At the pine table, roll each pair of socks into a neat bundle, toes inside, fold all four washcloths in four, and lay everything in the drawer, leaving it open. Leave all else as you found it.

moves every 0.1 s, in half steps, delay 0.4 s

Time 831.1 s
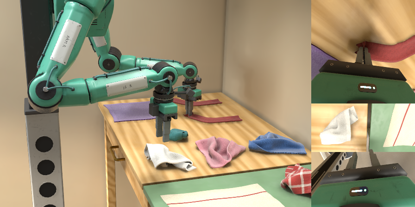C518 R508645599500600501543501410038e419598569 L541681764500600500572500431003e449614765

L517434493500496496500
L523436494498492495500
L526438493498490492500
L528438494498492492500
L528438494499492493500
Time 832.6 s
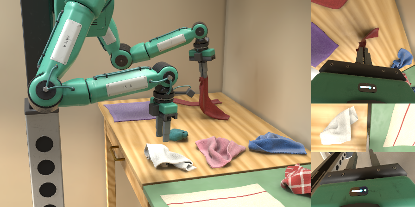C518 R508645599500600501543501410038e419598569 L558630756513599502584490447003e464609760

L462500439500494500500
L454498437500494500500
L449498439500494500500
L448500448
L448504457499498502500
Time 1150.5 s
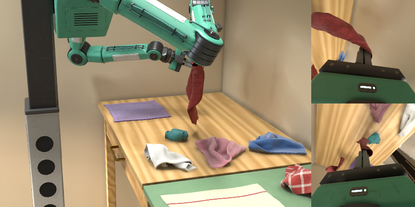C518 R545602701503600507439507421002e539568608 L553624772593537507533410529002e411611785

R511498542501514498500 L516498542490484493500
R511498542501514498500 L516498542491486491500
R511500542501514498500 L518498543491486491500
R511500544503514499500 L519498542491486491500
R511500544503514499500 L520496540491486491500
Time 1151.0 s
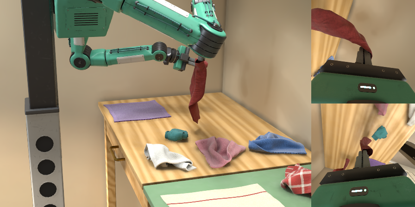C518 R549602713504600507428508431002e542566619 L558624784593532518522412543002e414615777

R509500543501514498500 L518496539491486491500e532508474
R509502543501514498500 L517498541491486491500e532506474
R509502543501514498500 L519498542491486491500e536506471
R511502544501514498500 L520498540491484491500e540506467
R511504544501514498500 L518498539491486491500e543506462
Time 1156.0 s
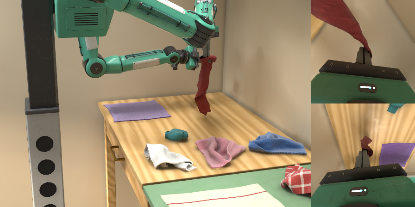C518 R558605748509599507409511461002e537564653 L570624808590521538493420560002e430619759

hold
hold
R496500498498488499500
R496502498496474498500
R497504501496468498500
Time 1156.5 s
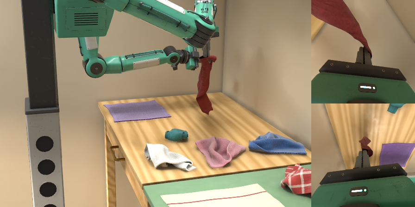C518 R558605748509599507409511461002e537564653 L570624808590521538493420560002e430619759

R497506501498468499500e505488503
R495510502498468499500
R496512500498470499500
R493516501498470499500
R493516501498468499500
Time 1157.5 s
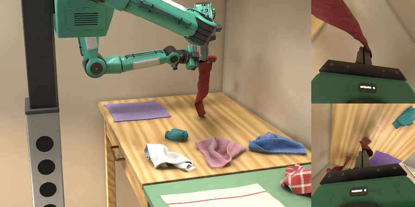C518 R556611749508599506437510423002e538563653 L570624808590521538493420560002e430619759

R446540492499504502500e488524498
R445540489499504502500
R448540486498506504500
R453540486498510504500
R457540484498514504500
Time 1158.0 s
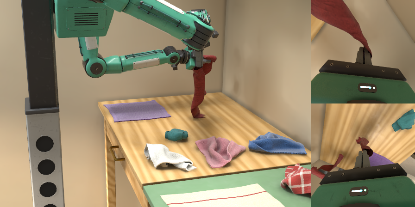C518 R548619749507600505442508419002e535568653 L570624808590521538493420560002e430619759

R458540480498516504500
R461540479498516504500
R461540479498516504500
R459540478499516502500e484526487
R460540477499516502500e485526485
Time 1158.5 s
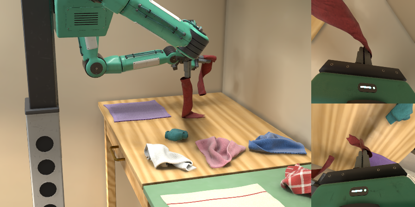C518 R536630746504600503436505424002e531575651 L570624808590521538493420560002e430618759

R460540477498518504500e482528486
R459540478498518504500
R459538478499516502500
R460538477499514502500
R460538477500514500500
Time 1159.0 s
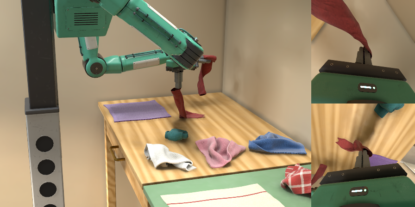C518 R525642740502600501424502436002e525585646 L570624808590521538493420560002e430619759

R459538478500514500500
R458538477498514499500
R458538477498514499500
R458538477500514500500
R457536479500514500500e446546478
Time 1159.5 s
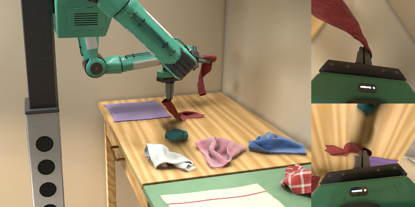C518 R514653735500600500415500447002e519593642 L570624808590521538493420560002e430619759

R457536479501512498500e424558478
R455536478501512498500e418556479
R455536478500510500500e420548480
R453536482500506500500e418542484
R455536483500504500500e416538487
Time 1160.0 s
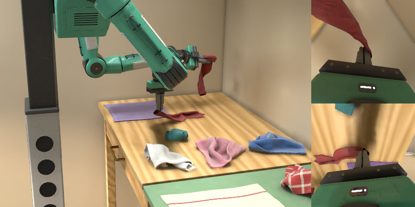C518 R505663730499600499409499458002e511600638 L570624808590521538493420560002e430619759

R453534482501504498500e414534486
R456532481501504498500e432524487
R473518488e465510493
R491506495
hold
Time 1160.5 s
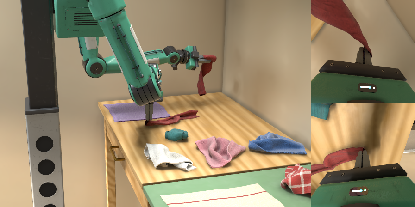C518 R493673725499600499406499465002e488613632 L570624808590521538493420560002e431619759

hold
hold
hold
hold
hold
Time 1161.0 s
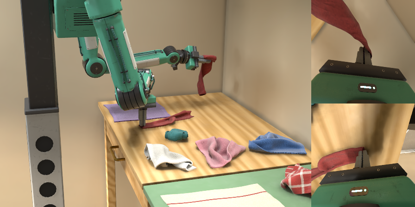C518 R488678723500600500406500467002e479616630 L570624808590521538493420560002e431618759

hold
R496498498500500500510
R494498499500500500513
R492498498
R492498498500500500507e483504502
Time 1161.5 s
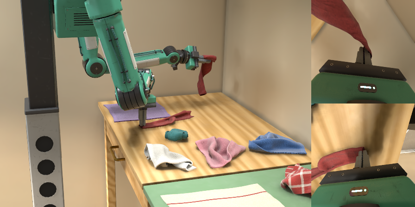C518 R487677723500600500406500467002e479616630 L569624808590521538493420560002e431619759

R492498498
R492490498500500500506
R497458496
R498430495500498500503
R498426495500492500500
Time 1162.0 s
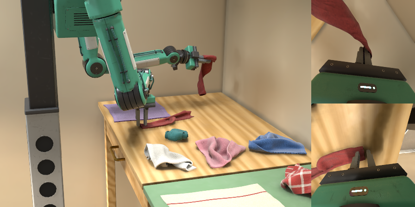C518 R486677723500600500406500467022e476617630 L570624808590521538493420560002e431618759

R500440491500484500500e526494498
R504454488500476500500e535492494
R508464484500472500504e535490489
R512468482499470502500
R514472478499468502500
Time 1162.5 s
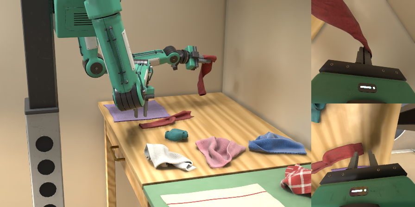C518 R485666722500600500407500464031e477617630 L570624808590521538493420560002e431618759

R519474474500468500500
R519476472502470501505
R523478469501470503500
R526480468499468502500e544482473
R527480467500468500500e545478470
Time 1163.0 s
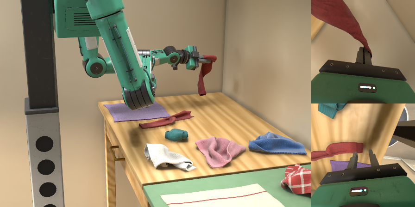C518 R489655718500600499421500439035e488614625 L570624808590521538493420560002e431619759

R528482465500470500504e540478467
R528484465500470500500e536478467
R528486465500470500500e537478465
R529486463499468502500
R529486463499468502504
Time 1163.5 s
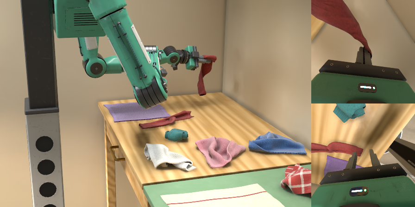C518 R496650710500600500442500419044e499609617 L570624808590521538493420560002e431619759

R528488465502470501500
R524490467502472501500
R516492479500482500500
hold
hold
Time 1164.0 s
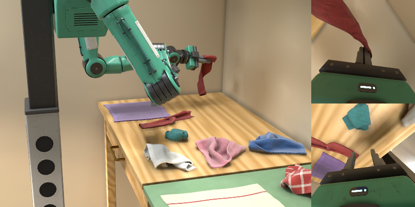C518 R503646701500600499466499406048e506604609 L570624808590521538493420560002e431619760

hold
hold
R510496485500488500503
R522492471502474501500
R527490467502470501500
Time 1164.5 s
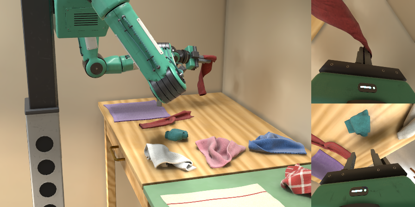C518 R507645697500600500479500402048e510601605 L570624808590521538493420560002e431619759

R523490469499470502500
R522490471499468502500e527468474
R522490471500468500500e527466471
R523490469500470500500
R523490469502470501500
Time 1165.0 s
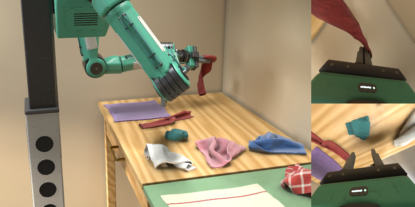C518 R511644692500600500496500400051e514596598 L570624808590521538493420560002e431619760

R522490471502468501500
R522492471500468500500
R525492470499470502500
R525490470499470502500
R525490470500470500500
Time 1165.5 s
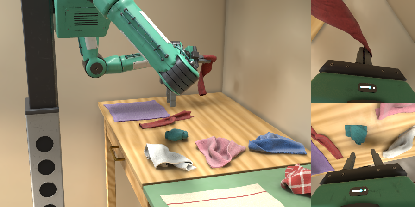C518 R518641684500600500525500403051e519587590 L570624808590521538493420560002e431619759

R523492469500468500500
R523492469500468500500
R525492470500470500500
R522492471502470501500
R525494470502470501500
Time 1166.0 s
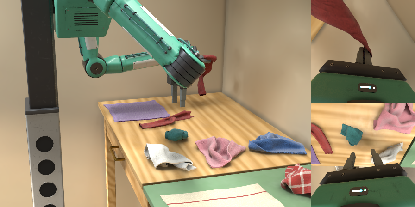C518 R524640677500600500550500413051e522581584 L570624808590521538493420560002e431619759

R523494469500470500500e509468478
R525494470500468500500
R525494470500468500500
R525494470500470500500
R523496469500470500500
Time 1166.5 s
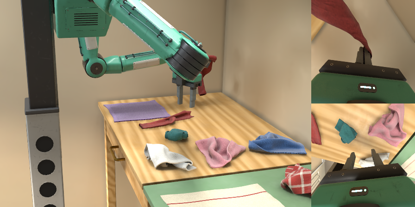C518 R532638668500600500575500434051e524572575 L570624808590521538493420560002e431619759

R523496469499468502500
R525496470499468502500
R524498472500472500500
R514498482500482500500
hold
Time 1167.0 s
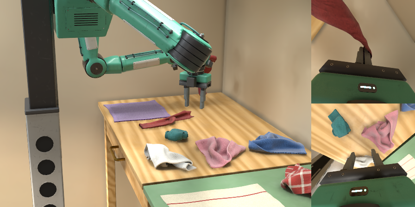C518 R539637660500600500591500458051e524565569 L570624808590521538493420560002e431619760

R498498499
hold
hold
L505502478489500503500
L513506455477500506500
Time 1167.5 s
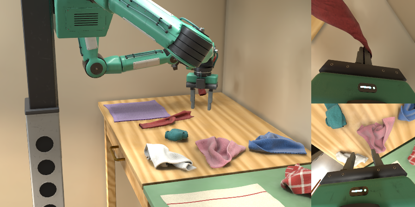C518 R544637655500600500597500475051e524562567 L570624808590521538493420560002e431619760

L517506443472498506500
L514506444472500506500e523500474
L512504443471502507500e519498485
L512502443471502507500e518498487
L512502443470504505500e519498485
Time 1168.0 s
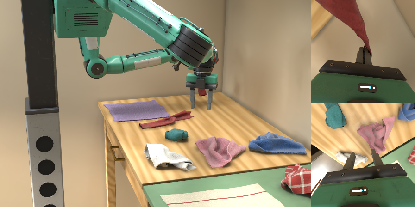C518 R544637655500600499597500475051e524562567 L572626800589528535495428570002e434619755

L510502442469506504500e519498476
L509500441467508503500e519498469
L507498440467510503500e516498479
L505496439467512498500e508498493
L505494439466512496500e502500501
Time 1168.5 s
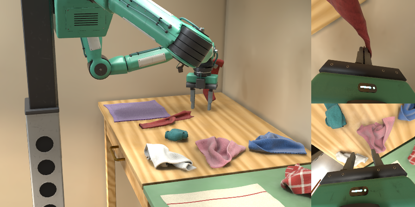C518 R544637655500600499597500475051e524562567 L576627784588541523501450587002e438619749

L502492440467510494500e499500502
L502490440471510491500
L501490439473510488500
L500488441473508488500
L499486443475506487500
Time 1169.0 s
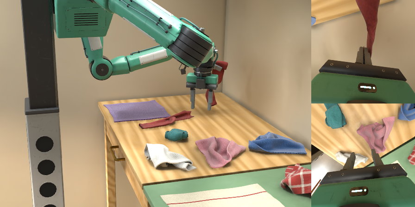C518 R544637655500600500597500475051e524562567 L579626767590543502509479597002e439619746

L499484443475504487500
L496486444476500485500
L495484445478500486500
L495482445478498486500e491500479
L497482451480498487500e492500480
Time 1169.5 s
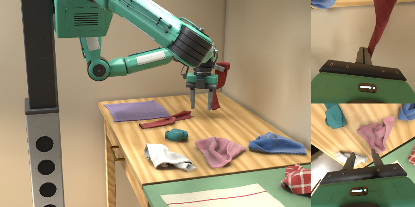C518 R544637655500600500597500475051e524562567 L579623751594531486514501599002e436619742

L495490470486498492500e496500486
L497494489495500497500e501500498
Le503500504
L498498504
hold
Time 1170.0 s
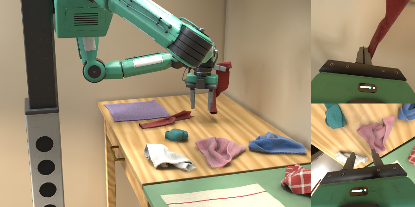C518 R544637655500600500597500475051e524562567 L579620738597518484513517598002e433619736

hold
hold
hold
hold
hold
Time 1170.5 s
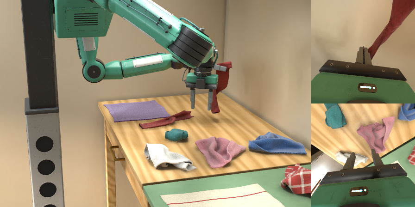C518 R544637655500600500597500475051e524562567 L579620738597518483514517598002e433619735

hold
hold
hold
hold
hold
